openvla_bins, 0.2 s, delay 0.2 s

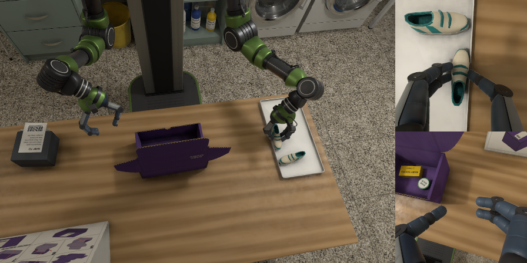R -307 -6 950, 21 83 52, -88 39 -26, 48, tips 0 -33 129, 12 32 130, -12 32 131. L 307 20 1094, -1 70 71, -99 9 -10, 25, tips 0 19 144, 12 -23 146, -12 -23 146. Base. Camera 1010, 6 -42 -91

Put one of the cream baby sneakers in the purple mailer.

128 128 128 128 128 128 97 128 128 128 128 128 128 128 128 128 129 118 106 128 128 128 18 128 129 128 128 127 128 128 128 128 128 128 128
